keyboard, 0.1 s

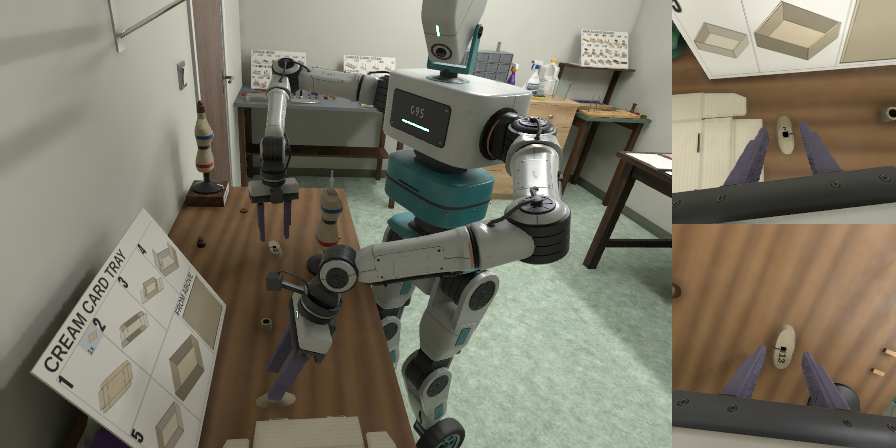R -138 614 1027, 1 100 0, 94 -1 33, 58. L -69 611 515, -38 92 -7, -18 0 98, 50. Base. Camera 667, 3 48 88, 100 -7 0

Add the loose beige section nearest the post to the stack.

-
